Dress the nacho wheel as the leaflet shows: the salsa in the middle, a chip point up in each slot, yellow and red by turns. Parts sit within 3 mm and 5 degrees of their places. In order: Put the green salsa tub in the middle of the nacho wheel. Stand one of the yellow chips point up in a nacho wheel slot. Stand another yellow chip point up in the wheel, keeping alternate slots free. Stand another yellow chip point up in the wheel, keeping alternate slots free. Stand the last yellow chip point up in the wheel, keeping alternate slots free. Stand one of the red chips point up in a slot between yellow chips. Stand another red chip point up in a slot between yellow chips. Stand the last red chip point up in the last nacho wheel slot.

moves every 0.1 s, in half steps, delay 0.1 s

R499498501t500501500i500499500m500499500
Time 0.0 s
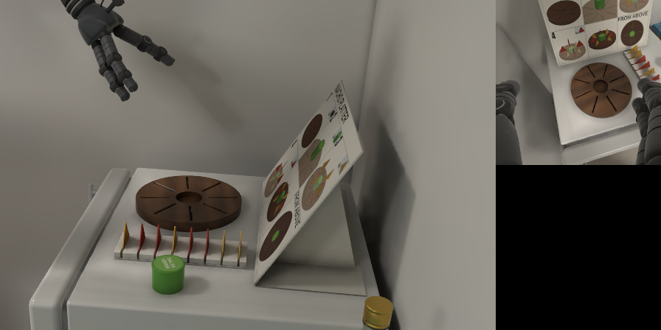C523 R453588569574565483467513406152t500408677i515590678m485590678e404460505

R499502487507508499500t500509500i500491500m500491500e487490498
R503510468517522498500t500512500i500488500m500488500e476480495
R505516449527532497500t500511499i500489499m500489499e469474490
R509520438533538497500t500508499i500490499m500490499e480478475
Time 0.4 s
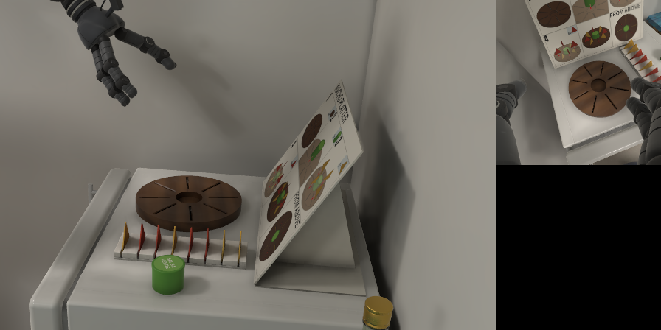C523 R454590562572566480455524414135t500420677i515578678m485578678e399456505

R509522432534540499500t500506500i500489500m500489500e511494455
R510522431534542499500t500506500i500488500m500488500e541512438
R513522431534542499500t500506500i500488500m500488500e560524426
R512522433533540497500t500507500i500488500m500488500e555524423
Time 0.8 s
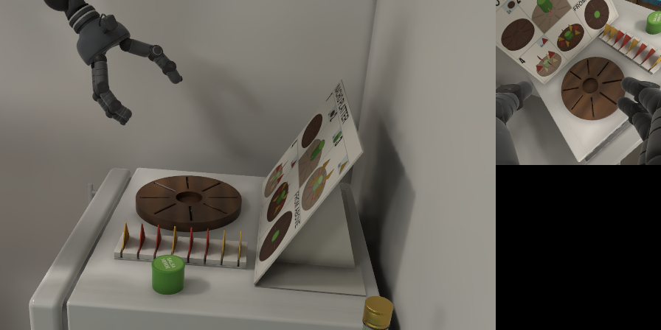C523 R456595549567570477435542437116t500427677i515566678m485566678e402455497

R509522432534542496500t500508500i500488500m500488500e543520426
R508520431534542496500t500509500i500488500m500488500e535518422
R508522431533542497500t500509500i500495500m500495500e534520415
R509524432534542499500t500509500i500496500m500496500e531522412
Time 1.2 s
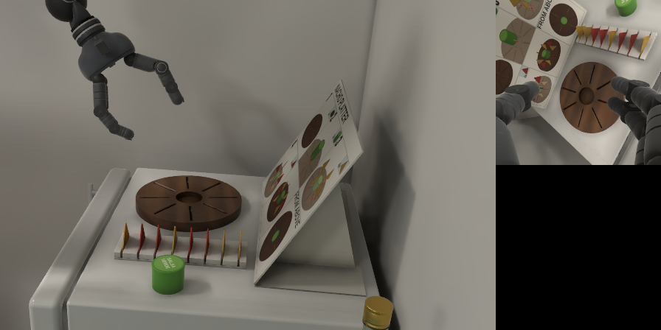C523 R459600533562575476421556474092t500437677i515551678m485551678e412460479

R512524433536542497500t500510500
R512522433534542496500t500498500i500499500m500499500
R510522431533542497500t500501500i500496500m500496500
R509522432533542497500t500503500i500499500m500499500e515530395
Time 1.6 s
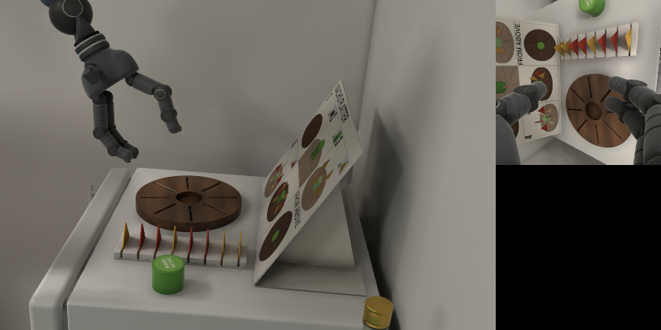C523 R462606518556580478421559516084t500443677i515550678m485550678e418465459

R509522432534542496500t500505500e508532393
R510524434536542497500t500505500e505538387
R512524433536542497500t500502500i500498500m500498500e503542381
R510524431536542497500t500505500i500495500m500495500e496546379
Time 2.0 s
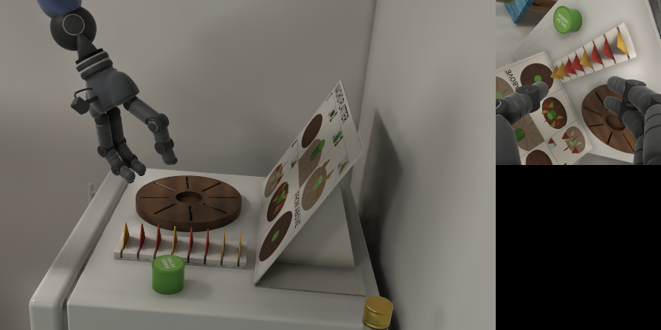C523 R465612501551585484436549559077t500449677i515548678m485548678e420473430

R510524431533542497500t500501500i500501500m500501500
R512526433534542496500i500502500m500502500
R510526434534542496500
R509528432534540496500e469564377
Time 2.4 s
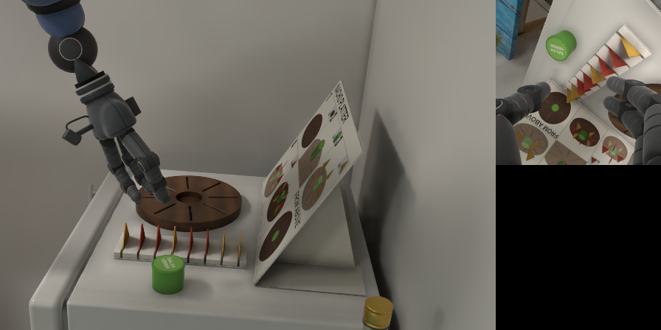C523 R468619485548587491462531587075t500450677i515548678m485548678e416485404

R512528435536540497500e462566381
R512530435536542497500e459572383
R512530448531538496500e467580398
R509526465524528497500e479588414
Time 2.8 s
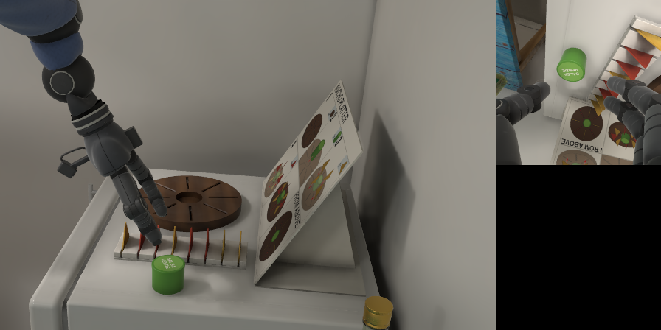C523 R470625473548588498488509599076t500450677i515548678m485548678e410495386

R505518482514518498500e489572437
R503506494
hold
hold
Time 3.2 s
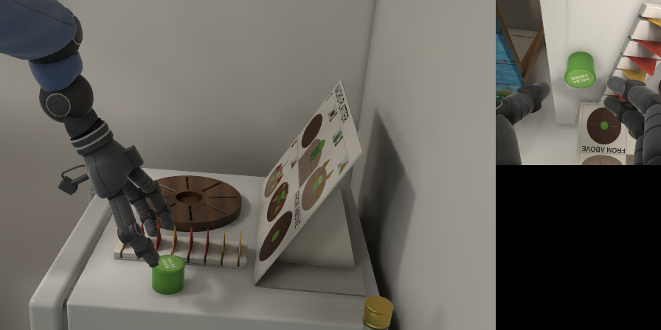C523 R472629469549587500499500600076t500450677i515548678m485548678e408508374

R497496503500500500500
R501508501
R511528503
R517544506t500505500i500495500m500495500
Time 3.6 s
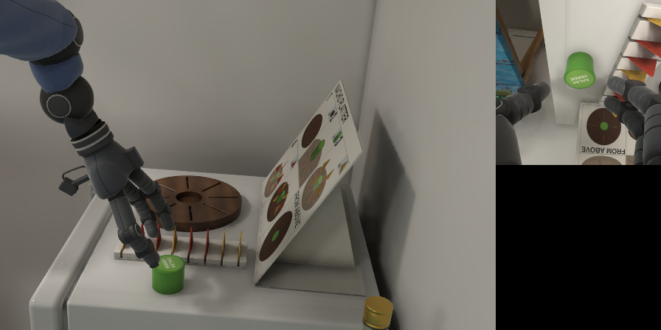C523 R472630469549587500499500600076t500450677i515548678m485548678e408508374

R518548508
R515542505t500505500i500495500m500495500e520532501
R510532502i500498500m500498500e513524499
R504516502t500506499i500496499m500496499
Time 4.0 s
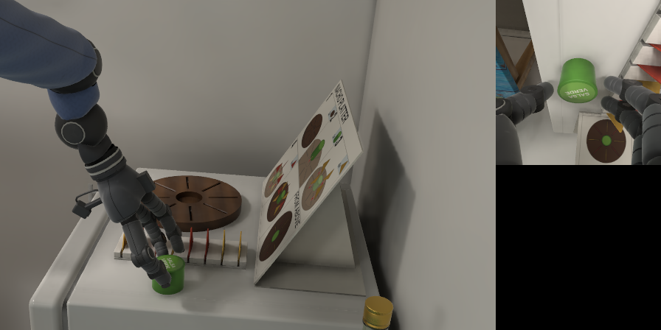C523 R477641470549587500499500600066t500455677i515543678m485543678e414515376

R498506504t500502500i500498500m500498500
R498498504i500499500m500499500
Rt500498500
Rt500499500i500501500m500501500
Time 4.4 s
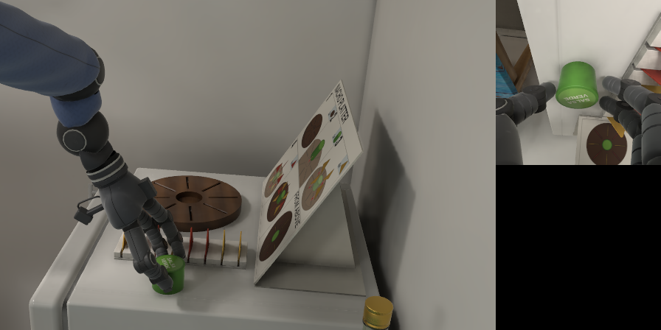C523 R477642470549587500499500600061t500457677i515541678m485541678e416516376

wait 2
R497494503
hold
R498496504
hold
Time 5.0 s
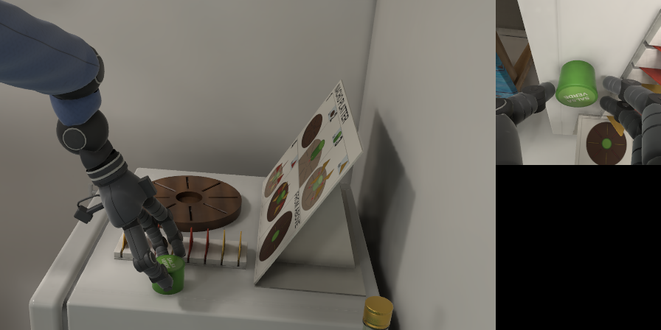C523 R477642470549587500499500600063t500457677i515542678m485542678e415516376

hold
Rt500503500i500497500m500497500
Rt500505500i500495500m500495500
Rt500505500
Rt500505500i500495500m500495500
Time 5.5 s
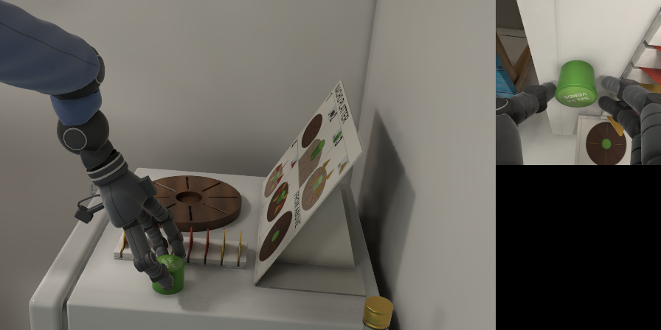C523 R477642470549587500499500600057t500460677i515539678m485539678e416516376

Rt500505500i500495500m500495500
Rt500505500i500495500m500495500
Rt500501500i500500501m500495500
Rt500503499i500499500m500499500
Rt500507498i500496499m500497499
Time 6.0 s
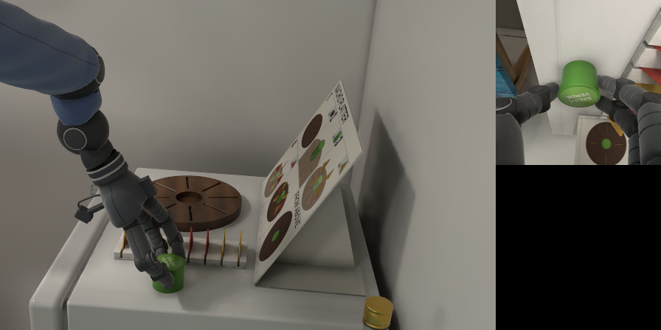C523 R477642470549587500499500600049t500463677i515535678m485534678e416516376

Rt500511497i500492498m500494498
Rm500493498
Rt500510498i500492498m500492498
R497496503
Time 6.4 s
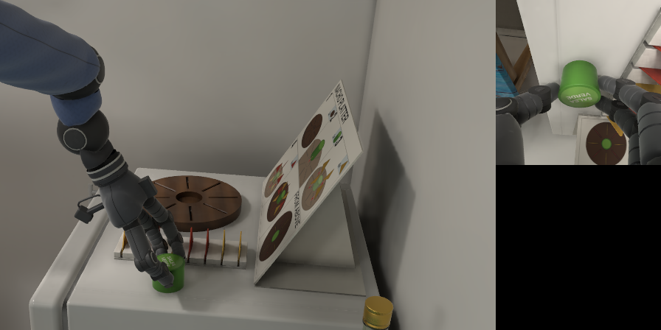C523 R477642470549587500499500600047t500465676i515535678m485534678e416516376

Rm500493499
hold
R499494501
R498476504500496500500
R498452507500492500500
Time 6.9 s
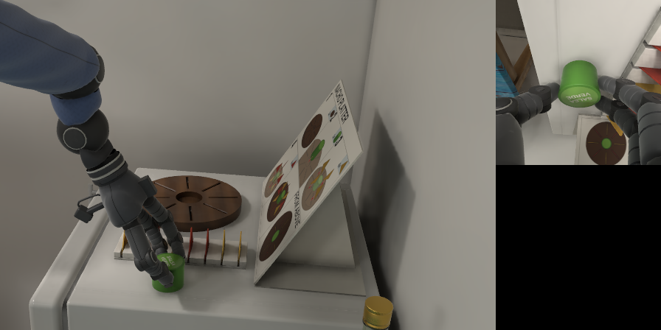C523 R477641470549587501499500600047t500465676i515535678m485534678e415516376

R497430524500486500500e471470489
R498418545500480500500e476462500
R501426572500474500500e495466518
R502448588500474500500e514476530
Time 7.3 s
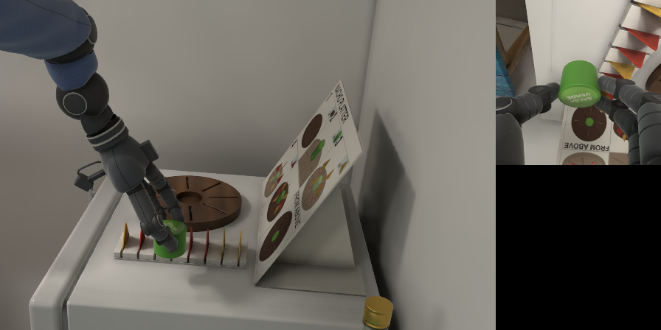C523 R477626477549587507486500599047t500465676i515535678m485534678e411509375

R502468598500474500500e530484545
R502482603500474500500e539492549
R502492603500474500500e543500550
R502500603500472500500e544506552
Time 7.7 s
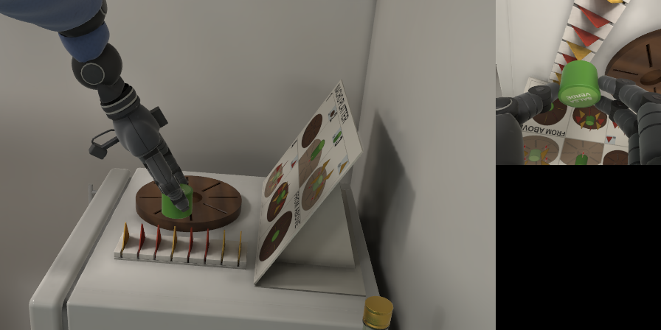C523 R478621502546587517465501594047t500465676i515535678m485534678e420503390

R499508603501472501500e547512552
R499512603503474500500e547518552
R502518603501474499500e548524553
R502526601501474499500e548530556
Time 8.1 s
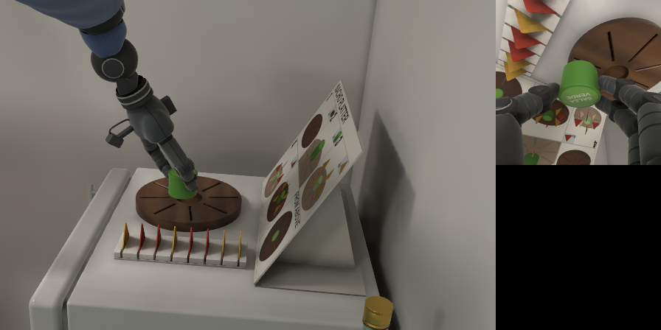C523 R478624524541588525447501585047t500465676i515535678m485534678e431504405

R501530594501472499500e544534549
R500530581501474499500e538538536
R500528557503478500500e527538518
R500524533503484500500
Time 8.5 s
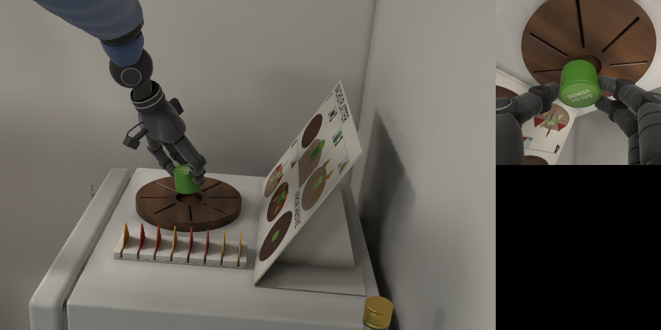C523 R479631542535588533432500573045t500466676i515535678m485532678e439510415

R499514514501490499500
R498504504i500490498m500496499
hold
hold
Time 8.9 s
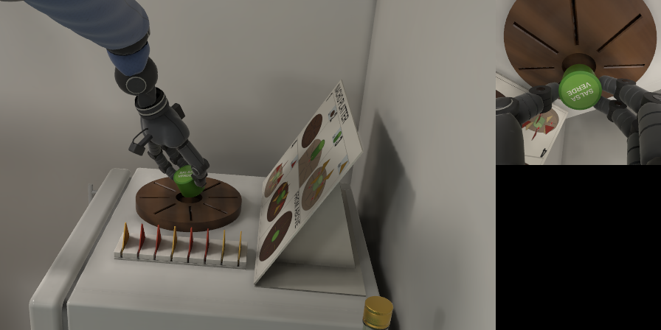C523 R479633544534587535429500570045t500466676i515535678m485531678e440512416

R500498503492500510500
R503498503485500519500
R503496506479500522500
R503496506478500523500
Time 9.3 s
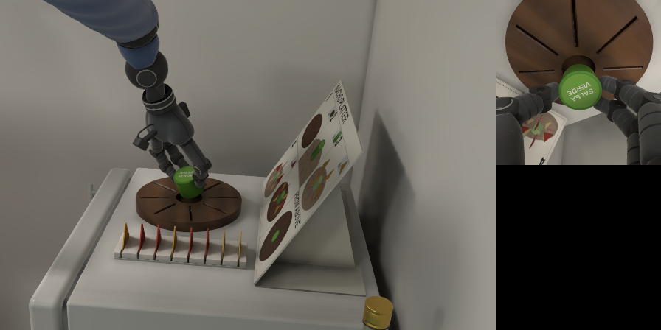C523 R479633544526592529428499570045t500466676i515535678m485531678e441511420

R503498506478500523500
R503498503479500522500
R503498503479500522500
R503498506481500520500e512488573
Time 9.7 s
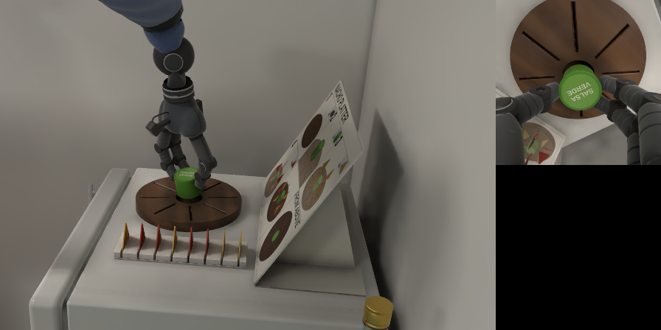C523 R480633544510598514429497570045t500466676i515535678m485531678e444506433

R504500507488500514500
R503500506
R501508501
R499514501499500499500
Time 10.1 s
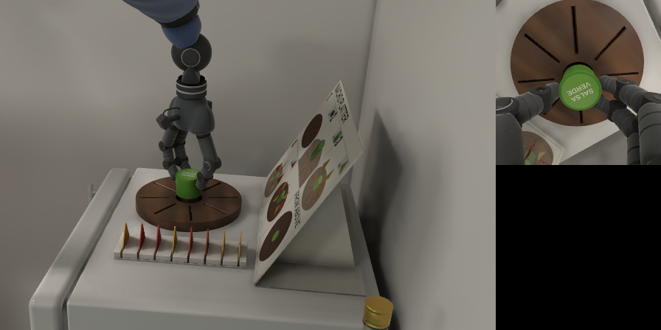C523 R480634544502600507429496570045t500466676i515535678m485531678e445505443

R499516501
R498514504
R498512504
R497508503
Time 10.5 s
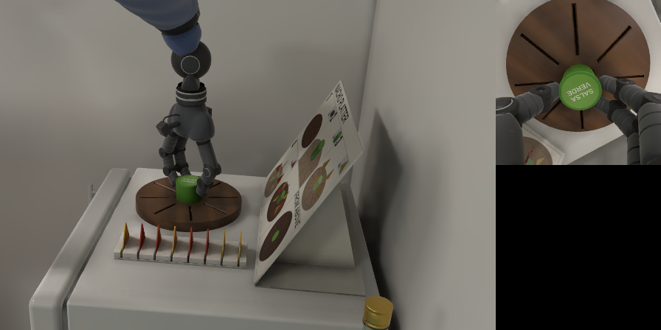C523 R481638544502600506429497570045t500466676i515535678m485531678e446507444

hold
hold
R499498501
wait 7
Rt500508498i500491498
Rt500504499i500496499m500498499
Rt500499500i500500501m500501500
Rt500498500i500501500m500502500
Rt500497500i500503500m500503500
Rt500496500i500504500m500504500
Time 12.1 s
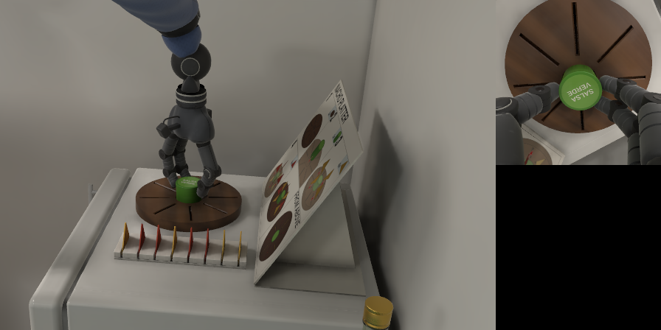C523 R481639544502600506429497570048t500464676i515537678m485533678e447508444

Rt500494500i500506500m500507500
Ri500503500
Ri500501500
hold
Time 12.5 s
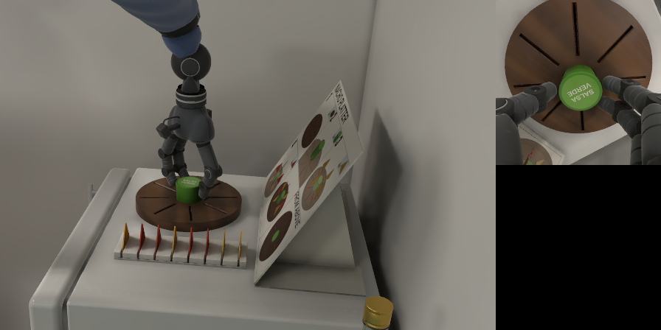C523 R481639544502600506429497570060t500458676i515542678m485540678e447508444

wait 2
R497480503
R497464500
R489464485503500500500
R482474468507500502500t500504500i500496500m500496500
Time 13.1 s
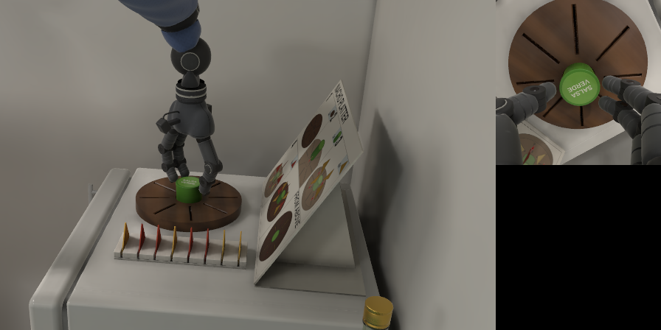C523 R480634544502600507429497570060t500458676i515541678m485540678e445505441

R478478458513500502500t500505500i500495500
R477482456514500501500i500495500m500496500e476508411
R475488455513500502500t500504500i500495500m500496500e476510414
R475488458513500502500t500505500i500495500m500496500e474518412
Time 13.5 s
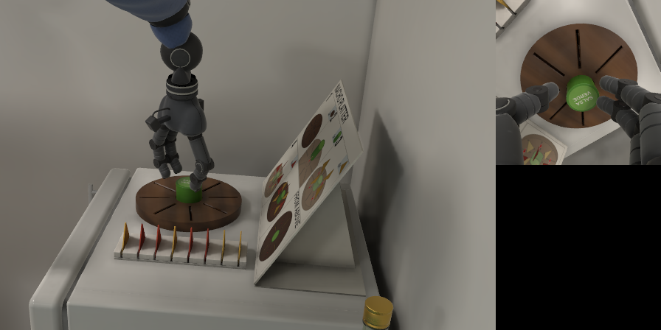C523 R476630536502599515429491570052t500462676i515537678m485537678e441505427

R475490458514500503500i500495500m500496500e472522409
R475490455514500503500t500504500i500495500m500496500
R474490453514500503500t500504500i500495500m500496500
R474492453514500501500t500504500i500495500m500496500
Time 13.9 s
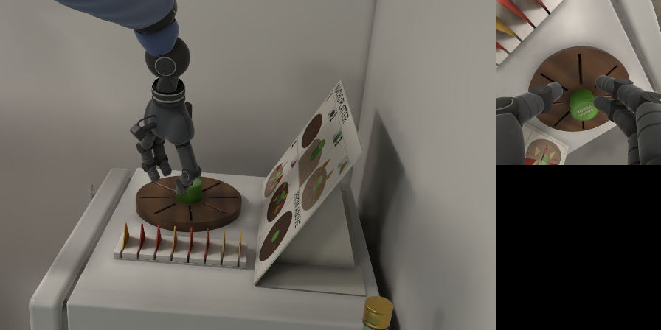C523 R471628526501597524429483568042t500467676i515531678m485532678e435509408

R477494456514500501500t500504500i500495500m500496500
R475494455513500502500t500504500i500495500m500496500e457528417
R475494455514500503500t500504500i500495500m500496500e452528417
R475494455514500503500t500504500i500495500m500496500
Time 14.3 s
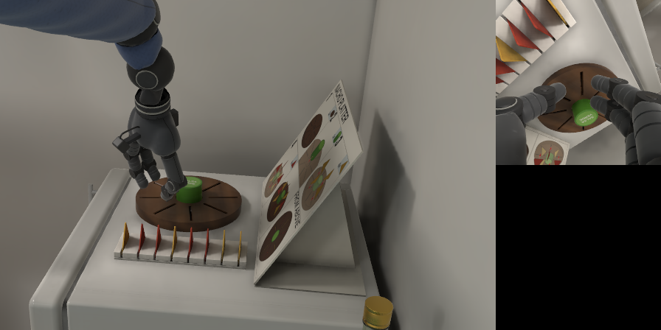C523 R466627516500594534429476566032t500472676i515525678m485527678e426514389

R474498453513500502500t500504500i500495500m500496500
R475498455514500501500t500504500i500495500m500496500
R474502456515500502500t500504500i500495500m500496500
R475506458514500503500t500504501i500495500m500496501
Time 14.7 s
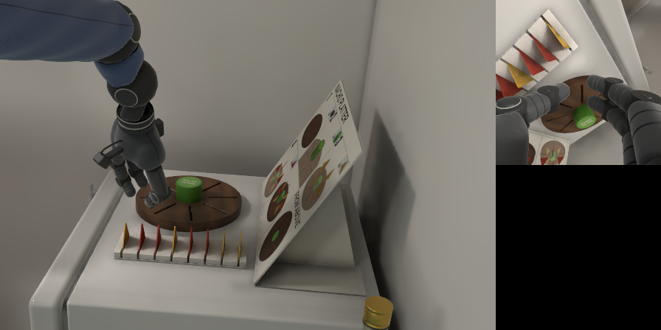C523 R461627505499590544430468563021t500477676i515520678m485523678e414522372

R482512465510500502500t500504501i500495500m500496501e454534447
R487514477508500500500t500505500i500496500m500496500e465528462
R492508488t500505500m500494500
Rt500502500m500499500
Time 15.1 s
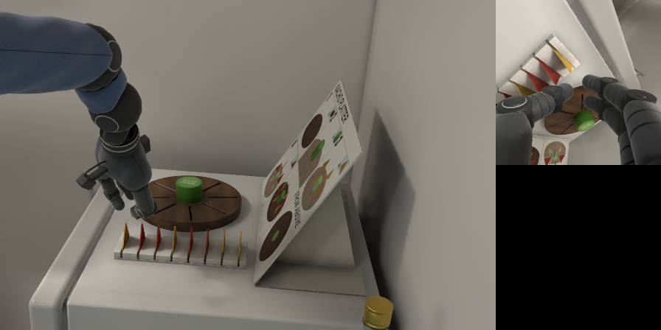C523 R457629498498585552430462560011t500482677i515514678m485518678e405529361

Rt500502499i500498499m500498499
R498498504t500501500i500499500m500497500
hold
hold
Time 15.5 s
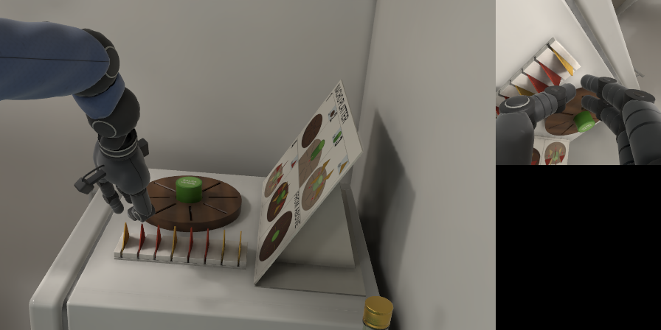C523 R457630497498585552430461560005t500486677i515512678m485514678e404530360

R497512500
R497524500500498500500
R499524501
R499518501
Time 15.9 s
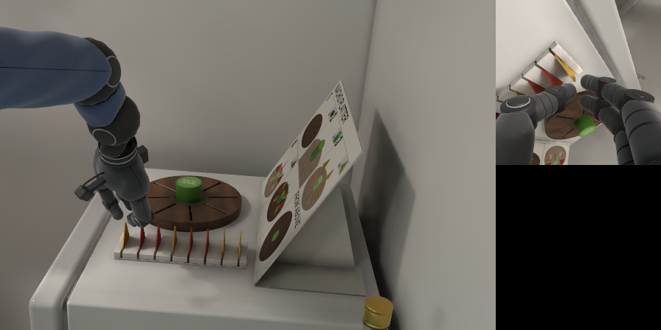C523 R456633497497585553430461560004t500486677i515512678m485513678e405531360

R499514501
R499510501t500505500i500496500m500495500
R497508503i500495500
R497506503t500501500i500499500m500499500
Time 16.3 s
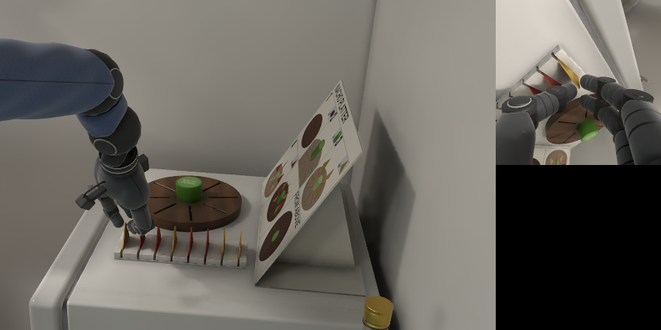C523 R457637497497585553430461559000t500488677i515510678m485510678e406534360

Rt500503499i500498499m500498499
Ri500498499m500498499
hold
hold
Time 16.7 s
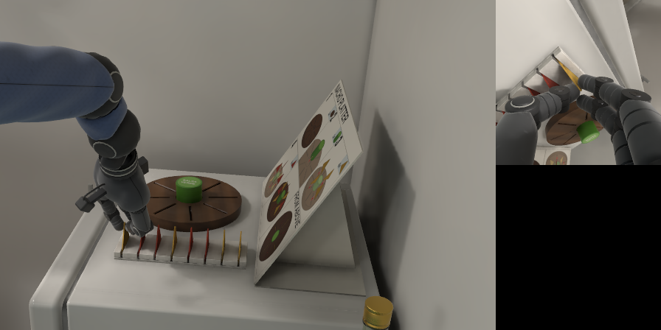C523 R456638497497585553430461559000t500491676i515508678m485508678e406534360

hold
hold
R499480501e493488498
R500458503e489476499
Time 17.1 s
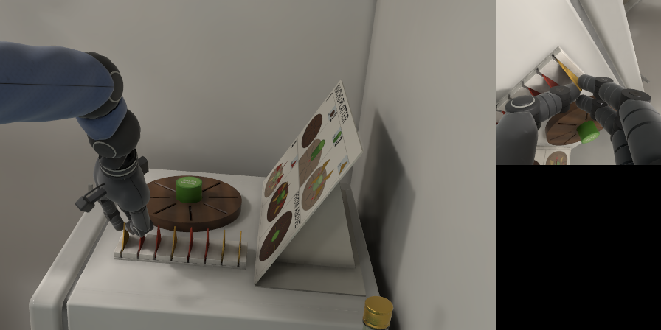C523 R456637497497585553430461560000t500491676i515508678m485507678e406534360

R502432511e490468504
R505416523499498501500e498462513
R512416546499496501500e517456531
R521424568500494500500e536456548
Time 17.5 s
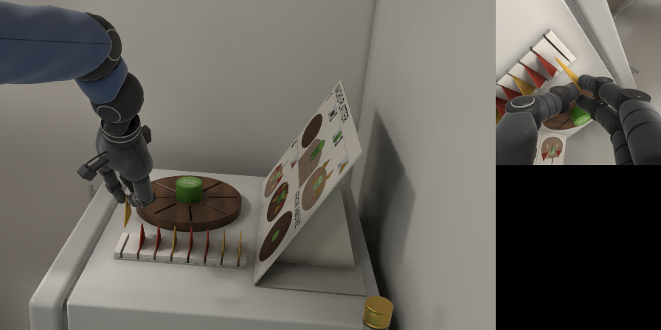C523 R458620502497585552429461559000t500491676i515508678m485507678e406524364

R527438583500494500500e551462562
R531450591500494503500e559472568
R529466598500494503500e564478577
R531476599500494500500e563482581
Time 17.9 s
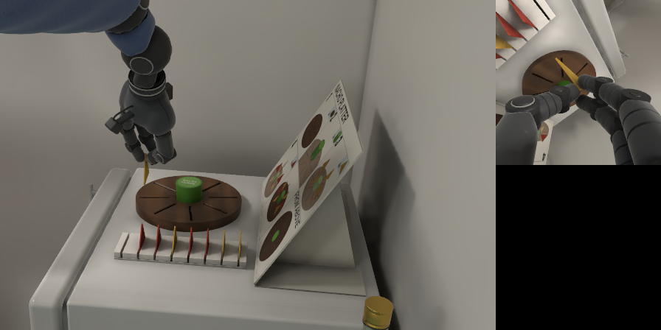C523 R464610518493585552427460556000t500491676i515508678m485507678e415517375

R532486601501494499500e560490581
R531494602503494500500e560498584
R531508602501494501500e562508586
R532524598500496500500e561516588
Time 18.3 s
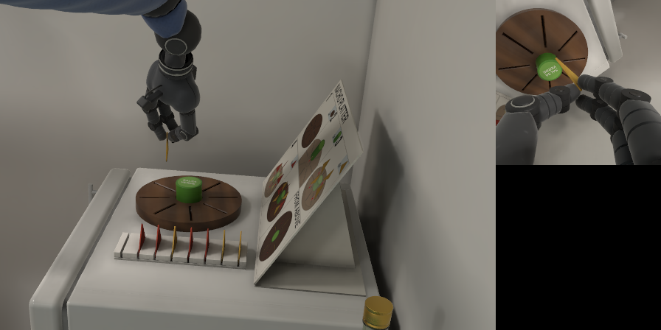C523 R471608540490585551425460552000t500491676i515508678m485507678e429513395

R530542592501496499500e556526579
R525556580501496499500
R518568562501496499500
R512572540501496499500
